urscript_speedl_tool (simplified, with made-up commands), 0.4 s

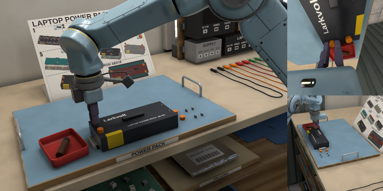R -141 337 616, 1 100 -1, 45 -1 -89, 14. Base. Camera 416, -3 42 91, 100 6 0

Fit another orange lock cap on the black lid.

speedl(in_tool([-0.001, 0.001, 0.030, 0.00, 0.00, 0.00]), a=5)
rq_move(255)
set_base([0.000, 0.000, 0.000])
